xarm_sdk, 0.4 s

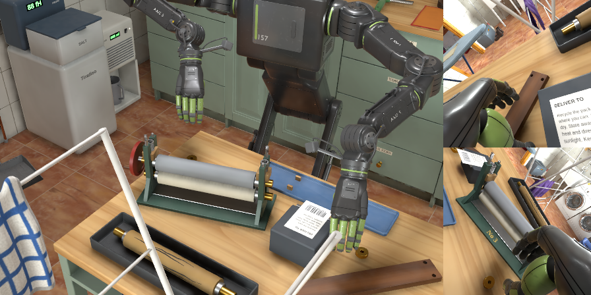R 437 -101 173, 0 -1 -100, 88 47 0, 42, tips 15 18 124, 21 75 125, 4 75 125, -12 76 122, -28 78 109. L 645 378 103, 0 4 -100, -99 -16 -1, 72, tips 15 -3 124, 21 -90 125, 4 -90 125, -13 -91 122, -28 -92 108. Base. Camera 1578 539 1011, -72 -36 -59, -44 90 0
right.set_servo_cartesian([436.5, -100.7, 173.4, -179.8, 0.4, 117.9])
right.set_gripper_position(369)
right.move_thumb(15.0, 18.5, 124.3)
right.move_index(20.8, 75.1, 125.4)
right.move_middle(3.6, 75.1, 125.3)
right.move_ring(-12.3, 76.0, 122.0)
right.move_little(-27.7, 78.2, 109.2)
left.set_servo_cartesian([644.5, 377.5, 102.9, -179.7, 2.2, -81.0])
left.set_gripper_position(635)
left.move_thumb(14.9, -3.5, 124.0)
left.move_index(21.3, -90.3, 125.1)
left.move_middle(4.3, -90.2, 125.0)
left.move_ring(-12.8, -91.0, 121.9)
left.move_little(-27.7, -92.4, 108.1)
base.move(0.0, 0.0, 0.0)

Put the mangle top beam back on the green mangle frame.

right.set_servo_cartesian([436.5, -100.8, 173.6, -179.9, 0.4, 117.9])
right.set_gripper_position(371)
right.move_thumb(15.1, 18.6, 124.1)
right.move_index(20.8, 74.7, 125.4)
right.move_middle(3.6, 74.9, 125.3)
right.move_ring(-12.3, 75.8, 122.0)
right.move_little(-27.7, 78.1, 109.2)
left.set_servo_cartesian([663.6, 422.5, 73.7, -179.4, 1.6, -63.5])
left.set_gripper_position(633)
left.move_thumb(15.1, -3.6, 123.8)
left.move_index(21.2, -89.9, 124.9)
left.move_middle(4.3, -90.4, 125.0)
left.move_ring(-12.4, -90.4, 121.9)
